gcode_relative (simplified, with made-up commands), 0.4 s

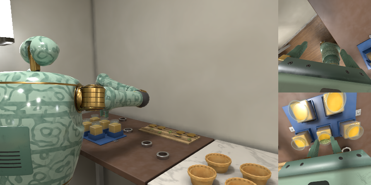R 483 -190 115, 0 0 -100, 65 76 0, 37. L 481 236 154, 0 -1 -100, 0 -100 1, 110. Base. Camera -772 -491 435, 99 7 -14, 6 -100 -2

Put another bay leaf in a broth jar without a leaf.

T1 G91 G1 X0.6 Y-0.2 Z-2.7 A0.0 B0.0 C0.2 S44.3
